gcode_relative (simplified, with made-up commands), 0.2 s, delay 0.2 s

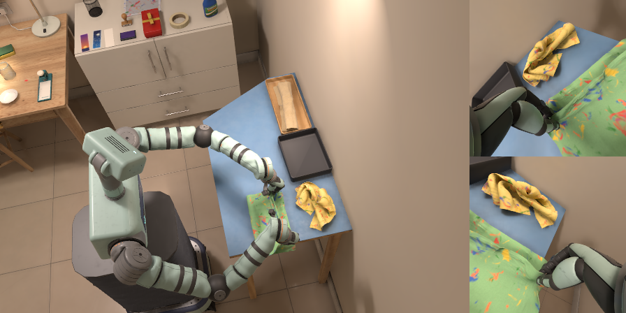R 592 -175 44, -33 18 -93, 92 -18 -36, 0, tips 13 32 105, 18 41 105, 3 41 106. L 592 32 45, -35 -4 -93, -93 -10 36, 0, tips 13 -29 105, 18 -41 105, 3 -40 106. Base. Camera 431 -734 1616, 2 53 -85, 98 -19 -9

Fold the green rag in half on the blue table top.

T1 G91 G1 X7.2 Y0.8 Z-8.3 A-0.1 B1.0 C0.1 S0.0
T2 G91 G1 X7.9 Y2.6 Z-6.0 A0.0 B1.0 C0.4 S0.0
